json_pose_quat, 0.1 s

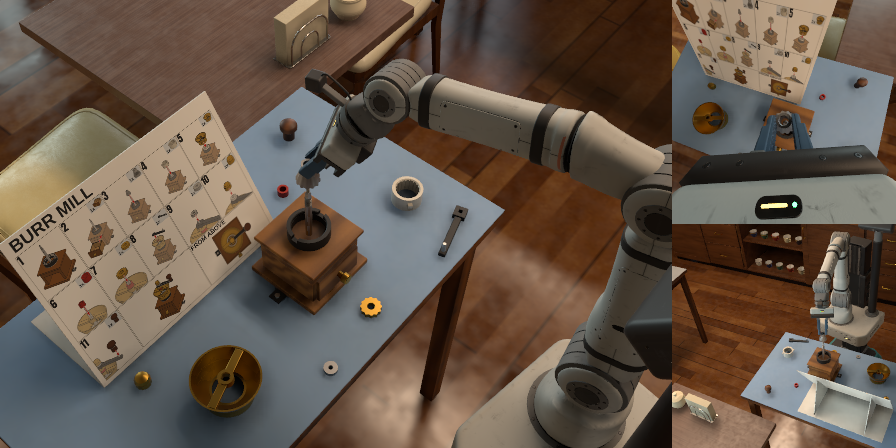R 541 180 283, 46 29 -84, 54 -84 0, 21. Camera -115 705 1245, 45 -40 -80, -65 -76 1
{"arm": {"position": [0.541, 0.180, 0.283], "rotation": [0.079, -0.921, -0.268, -0.272], "gripper": 0.021}}

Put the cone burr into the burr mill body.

{"arm": {"position": [0.541, 0.180, 0.276], "gripper": 0.010}}
